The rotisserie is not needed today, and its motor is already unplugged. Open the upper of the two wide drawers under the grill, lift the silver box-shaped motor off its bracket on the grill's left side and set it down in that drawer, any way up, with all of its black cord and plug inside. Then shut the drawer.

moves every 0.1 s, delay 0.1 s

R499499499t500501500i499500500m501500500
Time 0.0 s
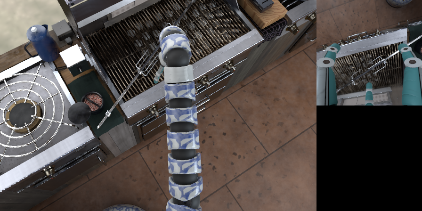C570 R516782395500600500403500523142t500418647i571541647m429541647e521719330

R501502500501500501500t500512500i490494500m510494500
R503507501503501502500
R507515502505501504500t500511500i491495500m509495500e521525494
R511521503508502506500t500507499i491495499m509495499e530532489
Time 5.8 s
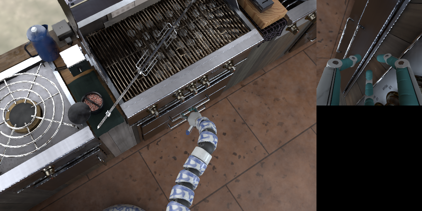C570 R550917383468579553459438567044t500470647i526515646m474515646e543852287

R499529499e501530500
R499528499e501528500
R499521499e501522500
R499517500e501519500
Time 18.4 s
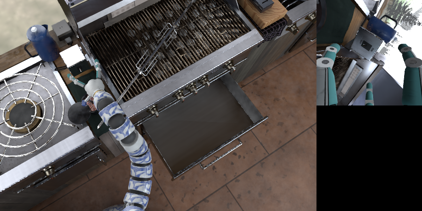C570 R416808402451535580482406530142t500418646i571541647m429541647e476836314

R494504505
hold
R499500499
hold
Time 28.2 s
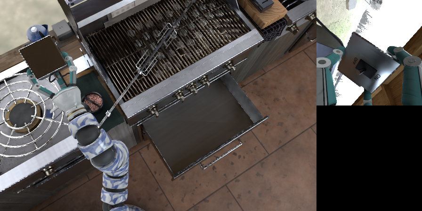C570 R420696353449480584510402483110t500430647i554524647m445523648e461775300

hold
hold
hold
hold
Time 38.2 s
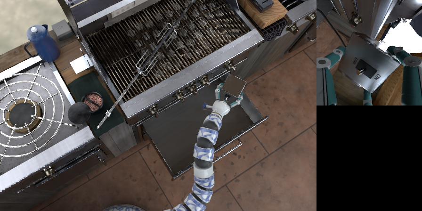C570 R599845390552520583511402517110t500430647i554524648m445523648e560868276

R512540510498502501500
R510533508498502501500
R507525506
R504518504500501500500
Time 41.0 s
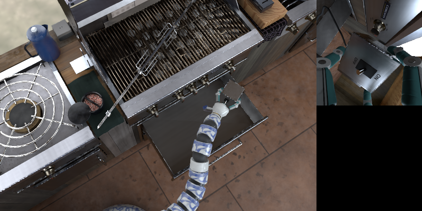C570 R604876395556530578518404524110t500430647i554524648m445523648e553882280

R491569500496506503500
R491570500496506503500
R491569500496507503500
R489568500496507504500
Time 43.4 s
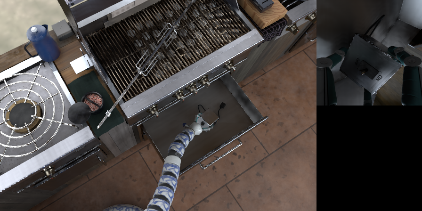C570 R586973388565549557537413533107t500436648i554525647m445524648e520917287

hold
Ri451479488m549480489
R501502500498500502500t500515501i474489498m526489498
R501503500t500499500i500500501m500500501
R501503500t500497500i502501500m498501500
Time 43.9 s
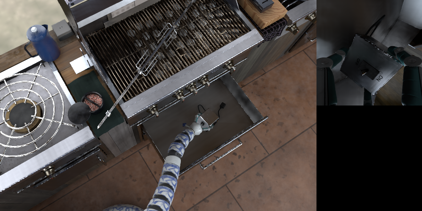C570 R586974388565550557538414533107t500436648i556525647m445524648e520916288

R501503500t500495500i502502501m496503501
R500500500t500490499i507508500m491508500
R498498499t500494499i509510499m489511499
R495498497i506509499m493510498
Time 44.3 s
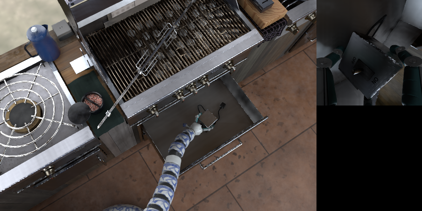C570 R587975387564551557539414534126t500427648i562531648m437530648e520916288

R491498493t500495498i502505499m499506498
R487495488m502503499
R484490482500499500500t500496498i499501500
R484481480500496500500t500496498
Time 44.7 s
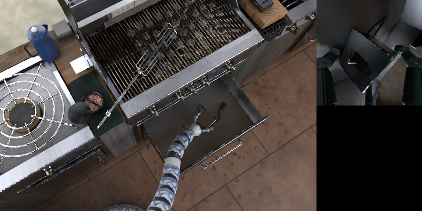C570 R583974384564552556539414534134t500423646i564536647m436537647e521919283

R489471480500493500500t500501500i500501500
R494464479499491500500t500504501i499500500m501500500
R498454481500487501500t500516502i490495500m510494500
R503445479499484501500t500514501m510494500e550479455
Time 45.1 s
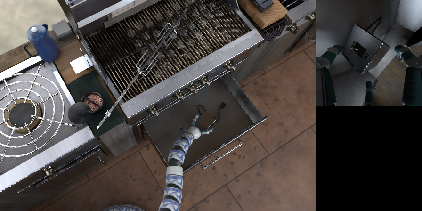C570 R581964378559553561537415538128t500427646i562536647m438536647e529920269

R506434480499481501500i491495500m510494500e558468454
R506430478499479501500t500505500i491495500m510494500e562458454
R507429476499478501500t500503500i490494500m510494500
R508431473499478501500t500504500i491494500m510494500
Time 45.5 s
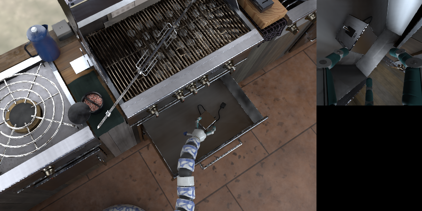C570 R583943371544554571529416546101t500439647i550529647m451528647e548908255

R508439467499477501500t500506500i490494500m510494500
R509449457499476501500t500508500i490495500m505498500
R510462449499477500500t500509500i496498500m504498500
R511474444499478500500t500509500i496498500m504498500
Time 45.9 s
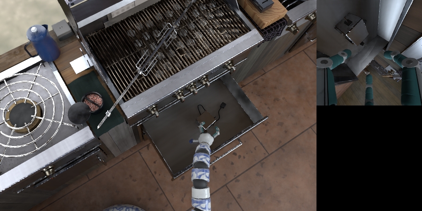C570 R585926359525556579518417553081t500447647i539523647m459524647e565893238

R510482444499480500500t500508500
R511486445499481501500t500504499i489494498m509494498
R511488447500482501500t500502500i499499500m501499500
R511488448500482501500t500508499i491495498m509495498
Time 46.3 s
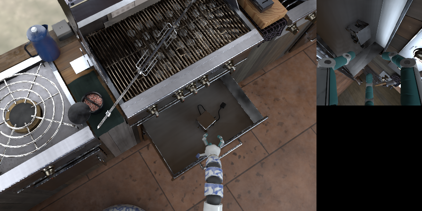C570 R588922342508558581506418558067t500454646i533519646m466520646e572888219

R511490448500481500500t500503501i504502501m497502501e513511458
R511494446500479500500t500502500i503502500e512515462
R511508450500478500500
R510526458500477501500t500499500
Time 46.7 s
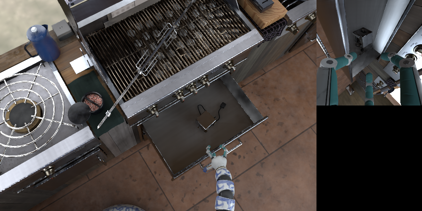C570 R591921325491558581494419558068t500458647i536521646m464521647e576893206

R509544470500476500500
R509558479500477500500
R507565486500478500500
R505567490500479500500
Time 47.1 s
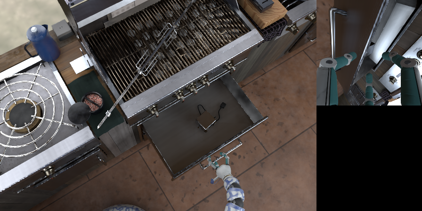C570 R594937317471557576480418554070t500457647i537522646m463521647e577906208

R499557497500482500500
R493542506499487500500
R487525519499492499500
R481513528
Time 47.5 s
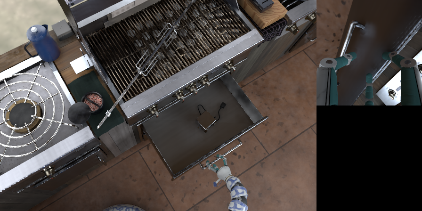C570 R593953317458557571472418550070t500457647i537522646m463521647e578912218

R474505539
R468500548
R462500558e485501543
R460500563i502504502m499504501
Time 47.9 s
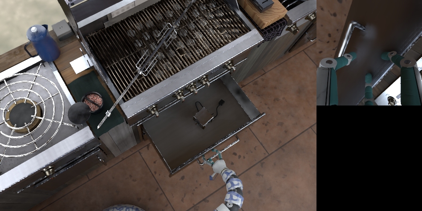C570 R584955331457557570471418550067t500457647i536519646m463519646e575913228

R459499565
R459499565m499504501
R459498566i503503501
R459498566i503503501
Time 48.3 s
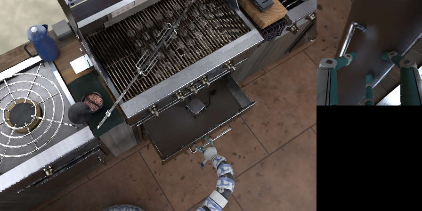C570 R572955351457558569471418550069t500457647i536521647m464521647e569913244

R458498566m498503501
R459498565i503504501
R459498565
R459498564
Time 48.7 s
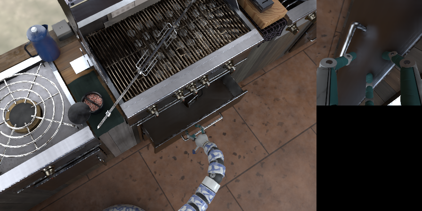C570 R560955372457558569471418550069t500457647i537521647m464522647e562912263

R462497560i502503500
R465497555i502503500m497503500
R469497548
R475497541
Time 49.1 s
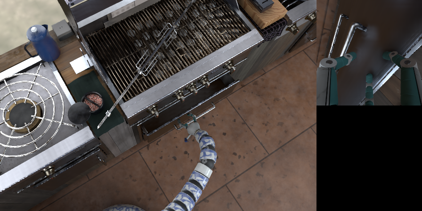C570 R549955390457558569471418550071t500457647i538522647m462522647e554908279

R479497533i501502500m499502500
R482498527
R486498522i500502500m500501500
R489498518i500501500
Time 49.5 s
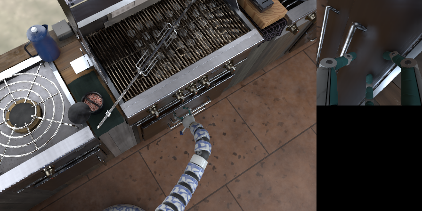C570 R542955399457558569471418550073t500457647i538523647m461523647e549905289

R493497513m501500500
R495498509i499500500m501500500
hold
R495500506500500500500i498504501
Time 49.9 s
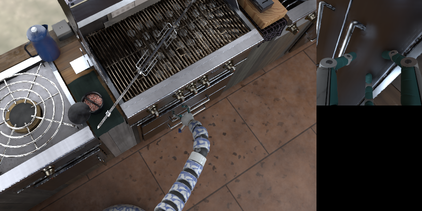C570 R542955402457558570471418550068t500457647i539518646m464519645e548904291

hold
R496500504m498505502
Ri499507502m498507502
Ri499508502
R496500503t500492500i506513502m490513502
R499497499i508514502m489514502
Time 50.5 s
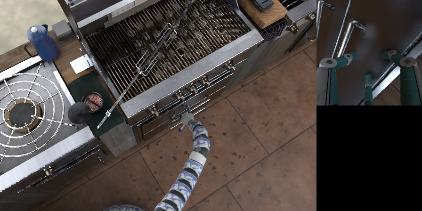C570 R542955402457557570471418549067t500457647i538517646m464518646e548904291

R503494493i509516501m487515501
R509487483t500498500i510516501m486515501
R516481474i509514500m488513500
R522478465i506508499m494506499
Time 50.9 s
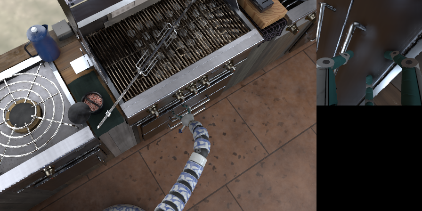C570 R543953399457558569471418550091t500450647i545531647m453531647e550905287

R525477460i499495500m503495500
R523478459i497492500m506492500e525499461
R523481462i496491500m506492500
R518483470m504496500
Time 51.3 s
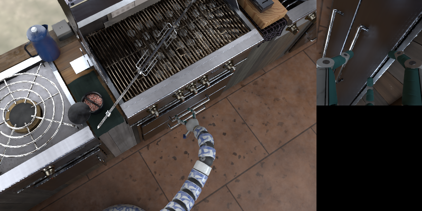C570 R549947388458558570471419550092t500450647i546530647m452530647e555906277

R513489478
R506493487
hold
hold
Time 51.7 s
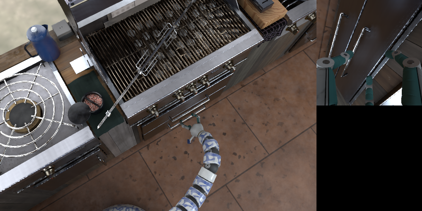C570 R555943380457558570471418550086t500450647i544525647m456526647e561905269

hold
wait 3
R500500500
hold
R500500500
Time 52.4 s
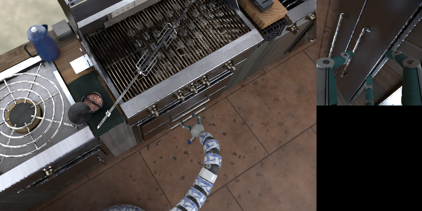C570 R555943380457558570471418550086t500450647i544525647m456526647e561905269

hold
hold
hold
hold
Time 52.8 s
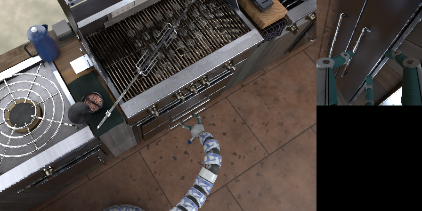C570 R555943380457558570471418550086t500450647i544525647m456526647e561905269

hold
hold
hold
hold
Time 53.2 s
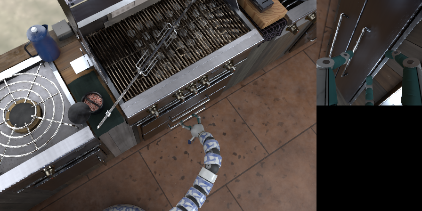C570 R555943380457558570471418550086t500450647i544525647m456526647e561905269

done
